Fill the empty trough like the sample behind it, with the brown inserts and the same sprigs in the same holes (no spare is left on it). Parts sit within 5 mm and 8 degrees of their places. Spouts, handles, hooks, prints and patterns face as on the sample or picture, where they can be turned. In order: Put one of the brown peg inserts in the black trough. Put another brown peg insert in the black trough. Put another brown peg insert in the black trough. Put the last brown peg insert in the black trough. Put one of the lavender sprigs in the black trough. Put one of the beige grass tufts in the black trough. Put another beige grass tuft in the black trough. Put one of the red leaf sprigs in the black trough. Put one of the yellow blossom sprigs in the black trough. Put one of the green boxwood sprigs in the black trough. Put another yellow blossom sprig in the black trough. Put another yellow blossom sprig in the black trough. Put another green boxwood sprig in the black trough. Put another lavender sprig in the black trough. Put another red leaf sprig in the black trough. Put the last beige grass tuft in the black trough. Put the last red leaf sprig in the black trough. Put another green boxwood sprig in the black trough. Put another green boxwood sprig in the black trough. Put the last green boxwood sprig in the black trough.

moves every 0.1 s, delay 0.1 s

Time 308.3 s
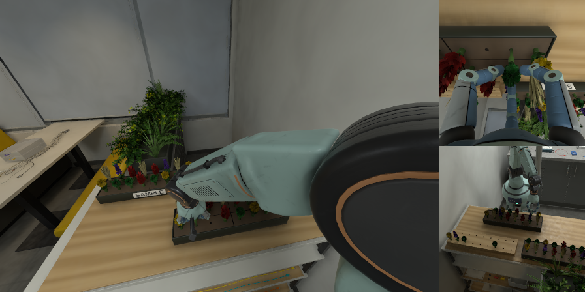C533 R475628330495595530406485531031t500476646i521512646m480512646e533518265

R500510500t500511496i486492494m514491493
R500515500m515491493
R500517500t500511496
R500517500
R500515500
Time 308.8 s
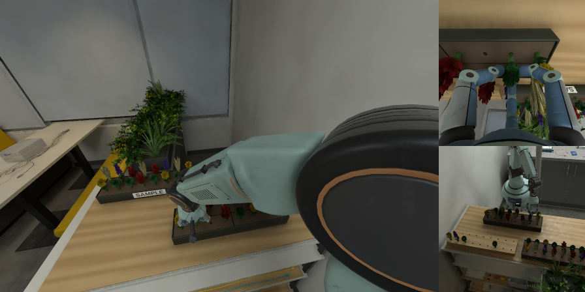C533 R475633330495595530406485531029t500477645i519512645m480511645e530519267

R500509500
Rt500508497i491494496m511494495
Rt500502499i497498499m504498499
Rt500499500i501500500m499500500
Rt500497500i503501500m497502500
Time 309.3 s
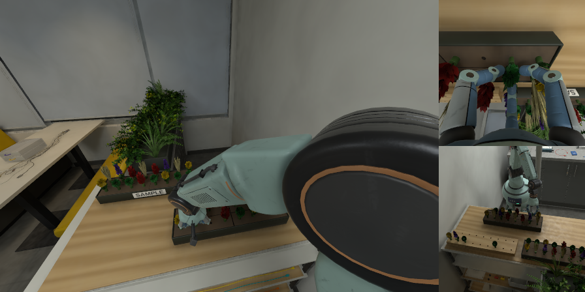C533 R475636330494595530406485531030t500477645i519512645m480511645e529520268

Rt500495500i504502500m496502500
hold
Rt500498500
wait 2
Rm499501500
hold
